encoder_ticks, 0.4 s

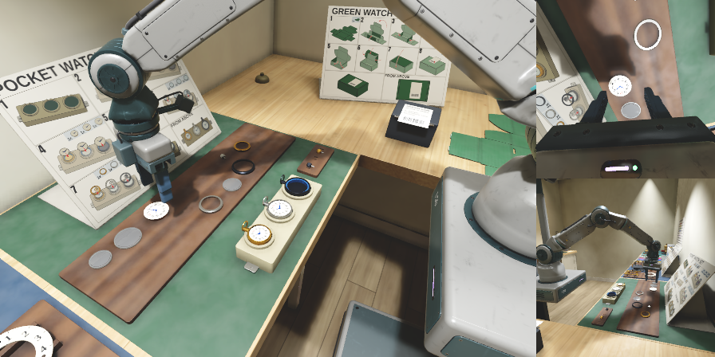R joints 0 53 24 74 -22 57 -43, 666 154 83, -1 1 -100, -94 33 1, 59. Torso joints 576. Base. Camera 300 467 468, 31 -71 -64, -91 -41 2
2043,2653,2321,2892,1795,2702,1561,59,576,0,0,2048

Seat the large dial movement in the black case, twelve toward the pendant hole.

2039,2699,2325,2853,1779,2692,1512,59,576,0,0,2048
